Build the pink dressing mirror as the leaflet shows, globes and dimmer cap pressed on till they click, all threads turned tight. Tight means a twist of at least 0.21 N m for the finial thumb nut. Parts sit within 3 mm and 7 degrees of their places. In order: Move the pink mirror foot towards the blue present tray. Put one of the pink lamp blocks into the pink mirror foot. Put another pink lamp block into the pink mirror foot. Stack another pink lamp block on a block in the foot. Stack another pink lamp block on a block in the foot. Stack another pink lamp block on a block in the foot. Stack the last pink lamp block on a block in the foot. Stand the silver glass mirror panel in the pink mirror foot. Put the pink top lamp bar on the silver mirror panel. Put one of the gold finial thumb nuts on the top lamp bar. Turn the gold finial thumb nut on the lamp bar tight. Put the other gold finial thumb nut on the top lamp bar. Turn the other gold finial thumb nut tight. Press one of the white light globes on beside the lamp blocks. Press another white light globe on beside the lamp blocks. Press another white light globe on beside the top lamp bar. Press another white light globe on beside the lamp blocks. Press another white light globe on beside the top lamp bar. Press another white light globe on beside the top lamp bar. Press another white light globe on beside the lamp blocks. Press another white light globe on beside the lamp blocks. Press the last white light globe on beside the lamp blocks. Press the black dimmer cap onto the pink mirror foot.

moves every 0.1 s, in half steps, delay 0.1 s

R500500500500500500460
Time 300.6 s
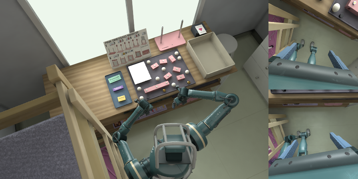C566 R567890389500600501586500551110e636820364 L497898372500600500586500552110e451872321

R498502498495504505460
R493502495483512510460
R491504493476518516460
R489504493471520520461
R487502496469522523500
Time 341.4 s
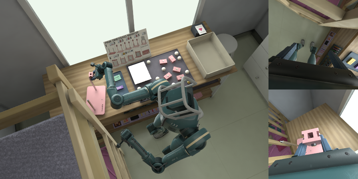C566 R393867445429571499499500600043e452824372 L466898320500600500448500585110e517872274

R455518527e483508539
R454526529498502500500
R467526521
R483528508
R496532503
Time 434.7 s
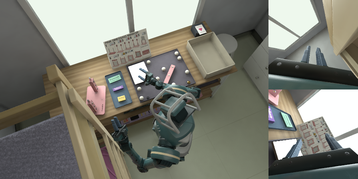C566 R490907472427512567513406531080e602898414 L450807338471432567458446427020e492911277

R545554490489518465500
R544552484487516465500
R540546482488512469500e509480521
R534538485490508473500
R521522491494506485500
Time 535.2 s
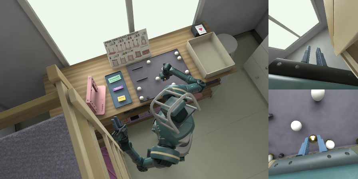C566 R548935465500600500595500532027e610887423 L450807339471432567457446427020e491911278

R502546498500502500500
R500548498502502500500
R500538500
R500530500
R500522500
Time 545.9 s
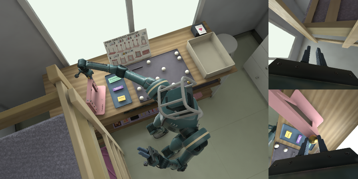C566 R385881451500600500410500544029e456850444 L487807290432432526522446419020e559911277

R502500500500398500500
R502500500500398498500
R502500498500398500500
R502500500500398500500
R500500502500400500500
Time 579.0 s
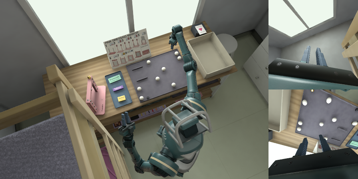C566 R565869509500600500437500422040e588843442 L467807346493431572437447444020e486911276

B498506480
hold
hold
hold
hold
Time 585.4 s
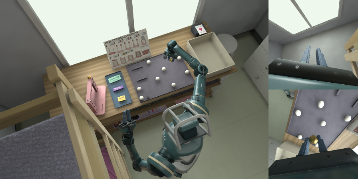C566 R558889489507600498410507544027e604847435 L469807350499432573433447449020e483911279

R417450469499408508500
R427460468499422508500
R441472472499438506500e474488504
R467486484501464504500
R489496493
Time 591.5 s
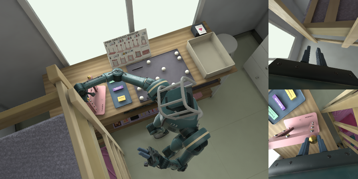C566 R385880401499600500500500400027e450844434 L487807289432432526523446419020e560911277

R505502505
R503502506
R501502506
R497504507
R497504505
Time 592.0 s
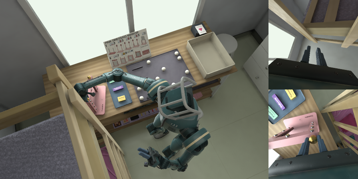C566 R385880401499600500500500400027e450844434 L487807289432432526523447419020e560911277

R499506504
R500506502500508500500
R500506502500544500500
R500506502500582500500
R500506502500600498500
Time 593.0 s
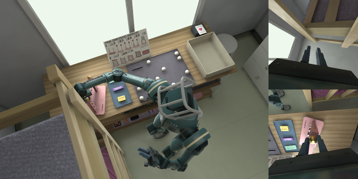C566 R385880401499600500407499462027e450845434 L487807289432432526523447419020e559911277

R500506502500604500500
R500506502500604500500
R500506502500606498500
R500506502500606498500
R500506502500604498500
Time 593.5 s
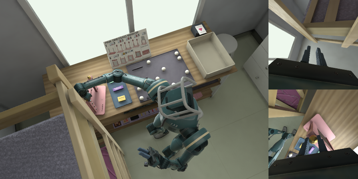C566 R385880401499600500417499555027e450846433 L488807289432432526523447419020e559911277

R500506502500604498500e502502502
R500506502500606498500
R500506502500606498500
R500506502500604498500
R500506502500604498500
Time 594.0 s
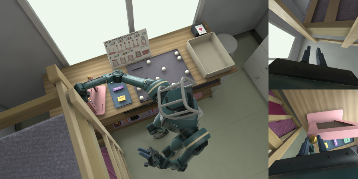C566 R385880401499600500499500600027e449847433 L488807289432432526523447419020e559911277

R500506502500606500500e503502504
R500506502500606500500
R500506502498604498500
R500506502498604500500
R500506502500606500500
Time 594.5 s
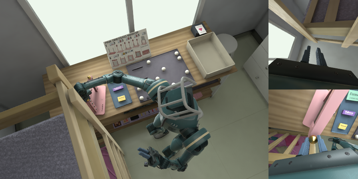C566 R385880401500600500582501558027e449848432 L487807289432432526523447419020e559911277

R500506502500606500500
R500506502500604500500
R500506502500604498500e502502502
R500506502500606498500
R500506502500598500500
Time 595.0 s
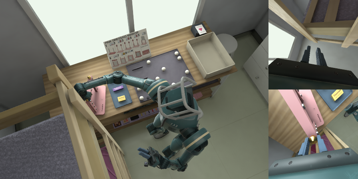C566 R385880401499600500594500465027e449850431 L488807289432431526523447419020e559911277

R500506502500562500500
hold
hold
hold
R500498502
R500490502
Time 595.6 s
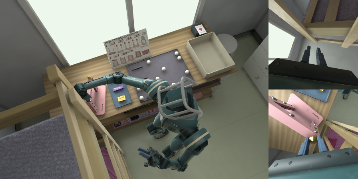C566 R385880401499600500575501434027e449851431 L487807289432432526523447419020e559911277

R500488502
hold
hold
R500496502500502500510
R500502500500494500508
R500504500500454500500
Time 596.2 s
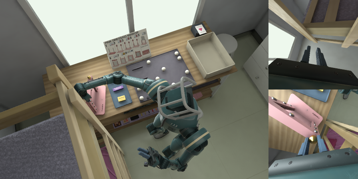C566 R385880401499600500575500434027e449851431 L487807289432432526523447419020e559911277

R500504500500414500500
R500504500500396500500
R500504500500392500500e501490506
R500500500500390500500
R500500500500392500500
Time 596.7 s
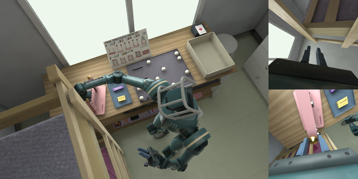C566 R385881401499600500599501511035e449850432 L487807289432432526523447419020e560911277

R500500498500392500500
R500500500500392500500
R500500500500392500500
R500500500500392500500
R500500500500392500500e501490504
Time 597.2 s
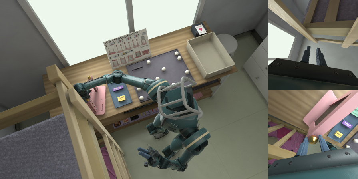C566 R385881401500600500543500590035e449848432 L487807289432432526523447419020e560911277

R500500500500392500500
R500500500500390500500
R500500500500390500500
R500500500500392500500
R500500500500392500500
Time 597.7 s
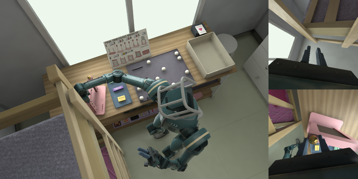C566 R385881401500600500445500583035e449847433 L487807289432432526523446419020e559911277

R500500500500392500500
R500500500500392500500e503494504
R500500500500392500500
R500500500500392500500
R500500500498392500500
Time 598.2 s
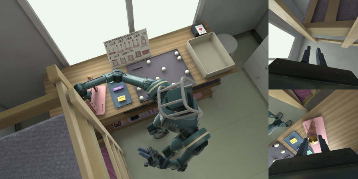C566 R385881401500600500400500497035e450846433 L487807289432432526523447419020e559911277

R500500500498392500500
R500500500500392502500e503490508
R500500500500392502500
R500500502500392500500
R500500500500392500500
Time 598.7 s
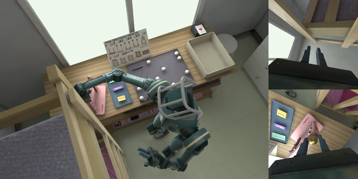C566 R385881401500600500450500413035e450845434 L487807289432432526523446419020e559911277

R500500498500392500500
R500500500500406500465
R500500500500482500500
R500500500500564500500
R500500500500604500500
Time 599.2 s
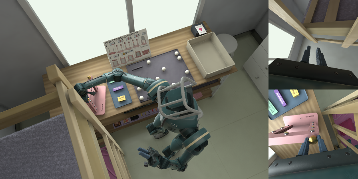C566 R385881401500600500511500401028e450845434 L487807289432432526523447419020e559911277

R500500500500610500500e500496502
R500500500500610500500
R500500500500610500500
R500500500500610500500
R500500500500612500500
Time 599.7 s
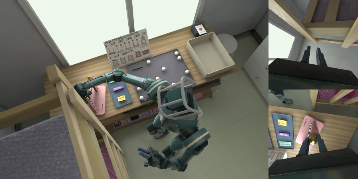C566 R385881401500600500416500446027e450845434 L487807289432432526523447419020e560911277

R500500500500612500500
R500500500500610500500
R500500500500610500500
R500500500500610500500e500500500
R500500500500610498500
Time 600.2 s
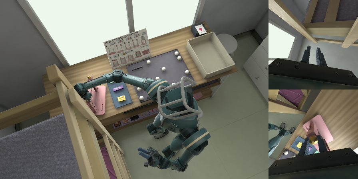C566 R385881401499600500411499545027e450847433 L487807289432432526523447419020e560911277

R500500500500610500500
R500498500500612500500
R500498500500612498500e502500500
R500498500500610500500
R500498500500610500500
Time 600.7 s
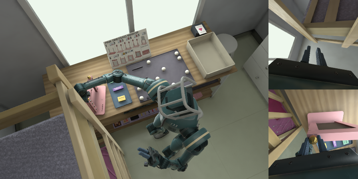C566 R385881401500600500494500600027e450847433 L487807289432432526523446419020e560911277

R500498500500610500500
R500498500500610500500
R500498500500610500500
R500498500500610500500e500502498
R500498500500612500500
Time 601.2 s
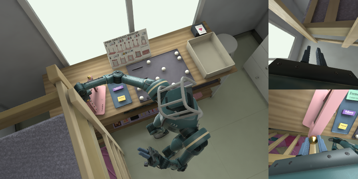C566 R385881401500600500583500556027e449849432 L487807289432432526523447419020e559911277

R500498500500612500500
R500498500500610500500
R500498500500610500500e502500502
R500498500500610500500
R500498500500602500500
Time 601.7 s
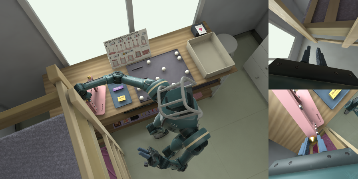C566 R385881401500600500590500457027e449850431 L487807289432432526523446419020e560911277

R500498500500564500500
R500498500500524500500
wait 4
R500496500
hold
hold
R500496500500454500510
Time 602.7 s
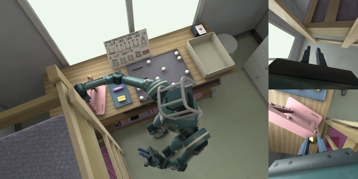C566 R385881401500600500567500426027e449851431 L487807289432432526523446419020e560911277

R500496500500408500508
R500498500500390500500
R500502500500390500500
R500502500500390500500e501490506
R502500500500390500500
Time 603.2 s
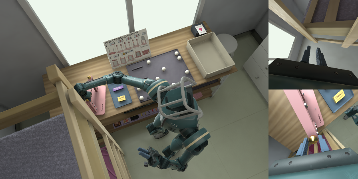C566 R385881401499600500600501491035e449850431 L487807289432432526523447419020e560911277

R502500502500390500500
R500500500500388500500
R500500500500388500500
R500500498500390500500
R500500500500390500500
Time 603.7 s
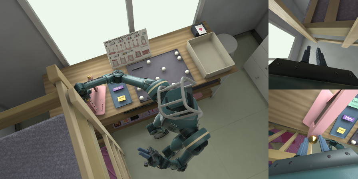C566 R385881401499600500566501575035e450848432 L487807289432432526523446419020e559911277

R500500500500390500500e498488502
R500500500500390500500
R500500500500390500500
R500500500500390500500
R500500500500390500500
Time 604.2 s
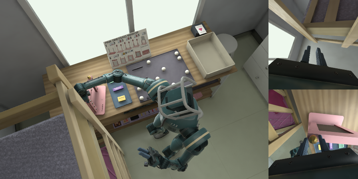C566 R385881401500600500459500591035e450847433 L487807289432432526523447419020e560911277

R500500500500390500500
R500500500500390500500
R500500500500390500500e503494504
R500500500500390500500
R500500500500390502500
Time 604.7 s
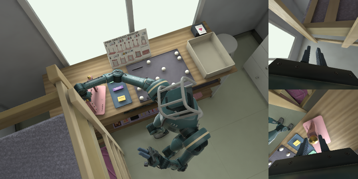C566 R385881401500600500401500511035e450846433 L487807289432432526523446419020e560911277

R500500500500388500500
R500500502500388500500
R500500500498390500500e501492504
R500500500500390500500
R500500500500390500500
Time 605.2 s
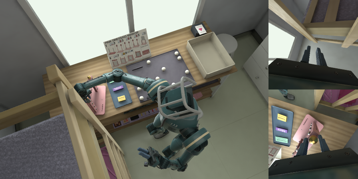C566 R385881401500600500441500420035e450845434 L487807289432432526523447419020e560911277

R500500498500390500500
R500500500500406500465
R500500500500482500500
R500500500500564500500
R500500500500602500500e503498504
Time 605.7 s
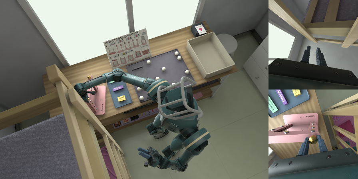C566 R385881401500600500511500401028e450845434 L487807289432432526523447419020e560911277

R500500500500610500500
R500500500500612500500
R500500500500612500500
R500500500500610500500
R500500500500610500500
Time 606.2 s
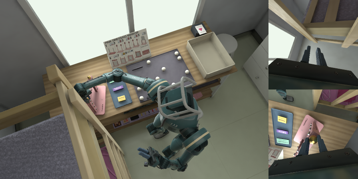C566 R385881401500600500429500430027e450845434 L487807289432432526523446419020e559911277

R500500500500610500500e500496502
R500500500500610500500
R500500502500610500500
R500500502500610500500
R500498500500612498500
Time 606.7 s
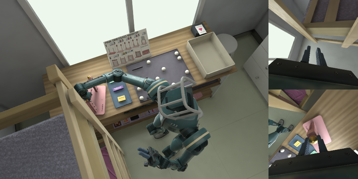C566 R385881401499600500406500535027e450846433 L487807289432432526523447419020e560911277

R500498500500612498500
R502498500500610500500
R502498500500610500500
R502498500500610500500
R502498500500610500500e500496502
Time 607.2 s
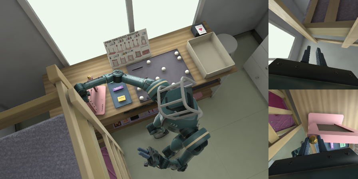C566 R385881401500600500483500599027e450848433 L487807289432432526523446419020e560911277

R502498500500610500500
R502498500500610500500
R502498500500612500500
R502498500500612500500
R502498500500610500500
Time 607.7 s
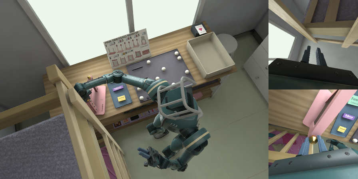C566 R385881401499600500576500564027e450848432 L487807289432432526523446419020e560911277

R502498500500610500500
R500498500500610500500
R500498500498610500500e500502500
R500498500498610500500
R500498500500604500500
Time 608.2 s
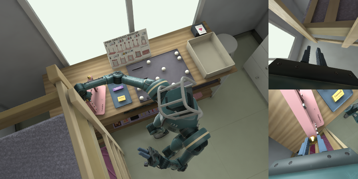C566 R385881401500600500594500467027e449850432 L487807289432432526523447419020e560911277

R500498500500564500500
R500498500500524500500
hold
hold
R500498500500452500510
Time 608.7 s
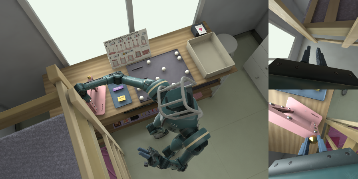C566 R385881401500600500567500426027e449851431 L487807289432432526523447419020e560911277

R500498500500406500508
R500498500500390500500e499486504
R500500500500390500500
R500500500500390500500
R500500500500390500500
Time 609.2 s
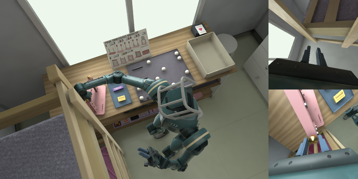C566 R385881401499600500598500482035e449849432 L487807289432432526523447419020e560911277

R500500500500390500500
R500500500500390500500
R500500500500390500500
R500500500500390500500e501490504
R500500500500390500500
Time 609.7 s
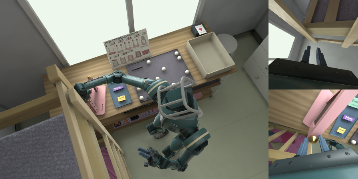C566 R385881401500600500558500582035e449849432 L487807289432432526523446419020e560911277

R500500500500390500500
R500502500500390500500
R500500500500388500500
R500500500500388500500
R500500500500390500500
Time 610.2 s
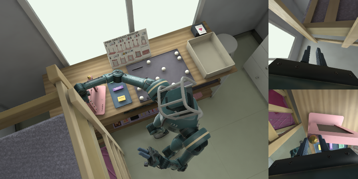C566 R385881401500600500458500591035e450847433 L487807289432432526523446419020e560911277

R500500500500390500500e501488504
R500500500500390500500
R500498502500390502500
R500500500500390500500
R500500500500390500500
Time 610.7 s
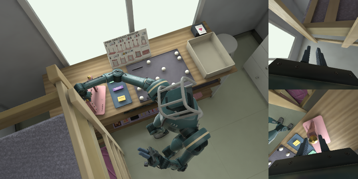C566 R385881401500600500401500510035e450845433 L487807289432432526523447419020e560911277

R500500498500390500500
R500500500500390500500
R500500500500390500500
R500500500500388500500
R500500500498388500500e503492506
